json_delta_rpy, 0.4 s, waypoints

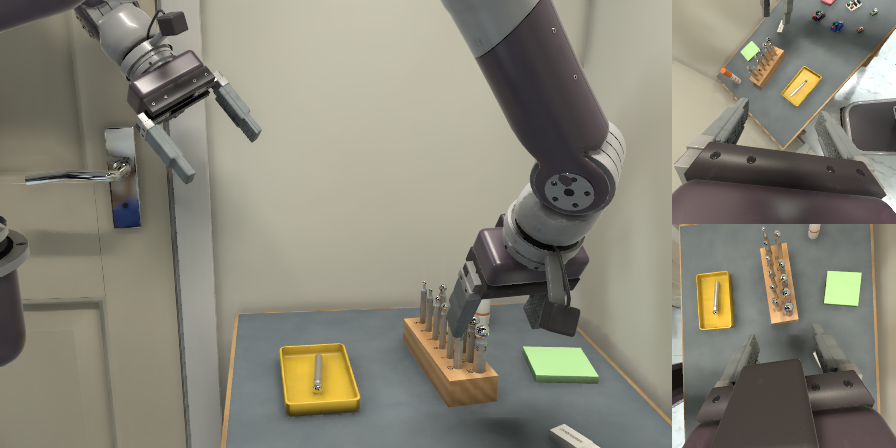R 546 -333 930, 34 43 -84, 79 -61 1, 78. L 484 22 1071, 20 -65 -73, -91 16 -39, 94. Camera -69 -622 1233, 74 61 -29, 64 -77 0

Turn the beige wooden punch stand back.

{"done": true}
